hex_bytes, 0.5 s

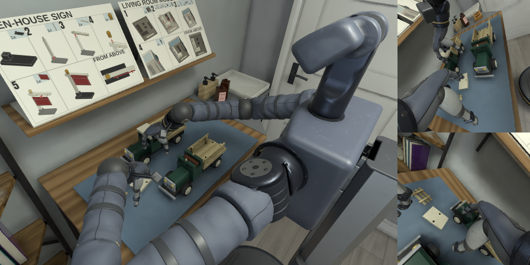R -139 648 687, 0 100 0, -92 0 38, 77, tips 15 1 124, 24 93 126, 7 93 125, -10 40 66, -21 39 59. L -159 642 490, 2 100 1, -11 1 -99, 96, tips 15 11 123, 23 -104 125, 7 -106 126, -10 -40 66, -21 -39 59. Base. Camera 820, 3 63 78, 100 -5 0

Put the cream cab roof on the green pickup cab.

A779AFC1D7F87FE8D23168008008008008008008008008008008008008008008006D49BA8627F97F735E000800800800800800800800800800800800800800800800800800800
